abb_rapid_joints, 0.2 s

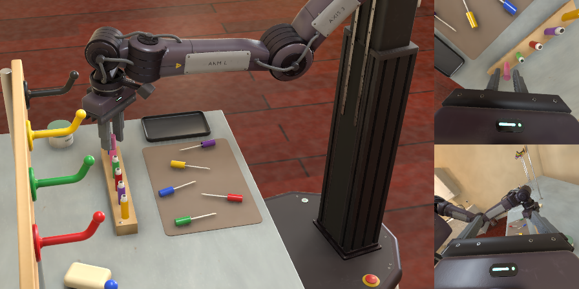R joints 39 62 -37 97 -45 53 -108, 510 -146 1136, 6 100 -7, 92 -8 -39, 110. L joints 36 -8 -3 63 -24 -100 -25, 610 112 870, 0 0 -100, 83 56 0, 28. Torso joints 771. Camera 924 1292 1724, -34 -74 -58, -91 40 3
T_ROB_R: MoveAbsJ [39.4,62.3,-37.3,97.0,-45.2,52.5,-108.3], vmax, fine, tool0;
T_ROB_R: g_MoveTo 110.0;
T_ROB_L: MoveAbsJ [35.8,-7.6,-3.2,63.1,-24.0,-100.1,-25.0], vmax, fine, tool0;
T_ROB_L: g_MoveTo 28.1;
Set_torso [770.8];

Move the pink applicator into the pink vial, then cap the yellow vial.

T_ROB_L: MoveAbsJ [35.7,-7.6,-3.3,63.2,-23.9,-100.2,-24.9], vmax, fine, tool0;
T_ROB_L: g_MoveTo 19.1;
